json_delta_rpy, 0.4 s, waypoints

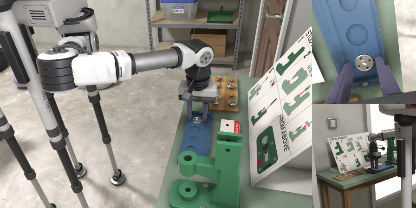R 673 -97 39, 0 0 -100, -100 -5 0, 36. Camera 776 -756 596, -27 75 -60, 95 29 -8

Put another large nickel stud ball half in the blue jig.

{"arm": {"position": {"x": 18.7, "y": 58.3, "z": 26.2}, "rotation": {"roll": 0.0, "pitch": -0.1, "yaw": 2.0}, "grip": 0.36}}
